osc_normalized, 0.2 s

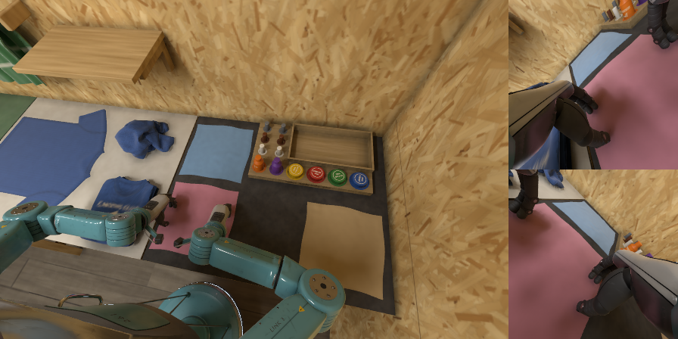R 427 -143 16, 1 1 -100, 100 0 1, 48, tips 14 12 125, 21 76 126, 4 76 125. L 427 52 15, 2 0 -100, -100 -1 -2, 49, tips 14 -12 124, 21 -76 126, 5 -76 126. Base. Camera 249 -334 781, 46 15 -88, 19 -98 -6

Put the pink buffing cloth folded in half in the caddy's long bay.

[0.000, 0.000, 0.000, 0.000, 0.000, 0.000, 0.18, 0.002, 0.007, -0.009, 0.000, -0.003, -0.006, 0.000, 0.016, -0.006, 0.000, 0.000, 0.000, 0.000, 0.000, 0.000, 0.17, 0.007, -0.009, -0.008, -0.003, -0.002, -0.006, 0.000, -0.017, -0.006, 0.000, 0.000, 0.000]
